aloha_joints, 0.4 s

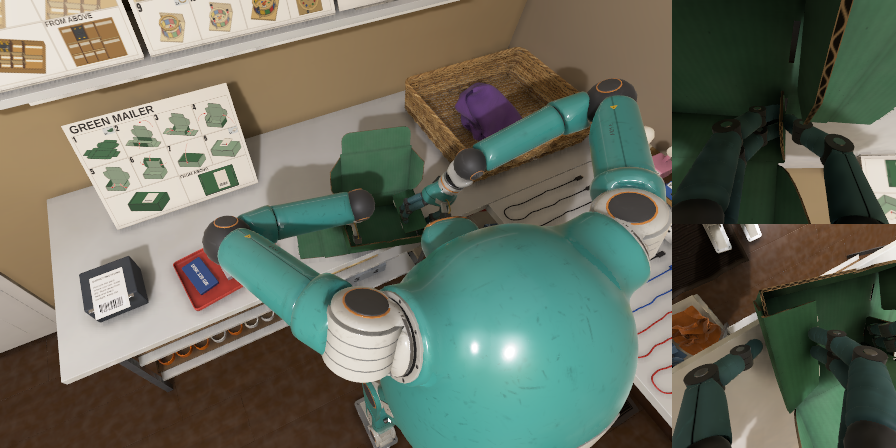R joints 87 62 -99 126 66 -46 19, 364 -105 59, 13 31 -94, 29 90 34, 51, tips 0 -33 145, 12 34 146, -12 38 146. L joints 72 45 -83 116 38 -75 -3, 454 78 36, 48 -7 -88, 15 99 0, 0, tips 0 6 144, 12 -9 146, -12 -7 145. Torso joints 479. Base. Camera -119 346 936, 52 -22 -83, -37 -93 2
[1.263, 0.781, -1.440, 2.017, 0.660, -1.303, -0.060, 0.00, 0.000, 0.006, 0.144, 0.012, -0.009, 0.146, -0.012, -0.007, 0.145, 1.526, 1.083, -1.727, 2.202, 1.156, -0.801, 0.328, 0.41, 0.000, -0.033, 0.145, 0.012, 0.034, 0.146, -0.012, 0.038, 0.146, 0.479, 0.000, 0.000, 0.000]

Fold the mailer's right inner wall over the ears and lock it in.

[1.263, 0.776, -1.444, 2.005, 0.665, -1.298, -0.068, 0.00, 0.000, -0.015, 0.132, 0.012, 0.016, 0.131, -0.012, 0.009, 0.138, 1.428, 1.209, -1.677, 2.256, 1.130, -0.653, 0.416, 0.34, 0.000, -0.030, 0.145, 0.012, 0.030, 0.146, -0.012, 0.032, 0.146, 0.479, 0.000, 0.000, 0.000]
